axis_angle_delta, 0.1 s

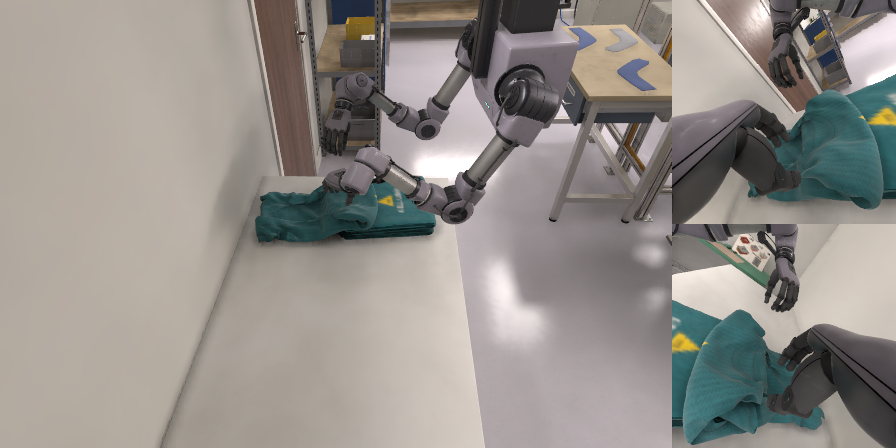R 513 -134 999, 8 21 -97, 36 90 23, 44, tips 15 17 125, 23 76 125, 5 77 125, -13 77 122, -34 77 110. L 514 128 998, 8 -22 -97, -35 91 -23, 44, tips 15 -17 124, 23 -76 125, 5 -76 125, -13 -77 121, -34 -77 109. Base. Camera 516 1218 1868, 2 -74 -67, -100 3 -6

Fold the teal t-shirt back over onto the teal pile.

right position: 0.1 0.5 -0.8; rotation: -0.67 0.16 0.72 2.9; gripper: 5.5; thumb: 0.0 -0.6 0.0; index: 0.0 0.5 0.0; middle: 0.0 0.5 0.0; ring: 0.0 0.5 0.0; little: -0.1 0.4 0.0
left position: 0.3 -0.3 -0.8; rotation: 0.75 0.16 -0.64 2.7; gripper: 5.2; thumb: 0.0 0.4 0.0; index: 0.0 -0.4 0.0; middle: 0.0 -0.4 0.0; ring: 0.0 -0.4 0.0; little: -0.1 -0.4 0.0
base: 0.0 0.0 0.0
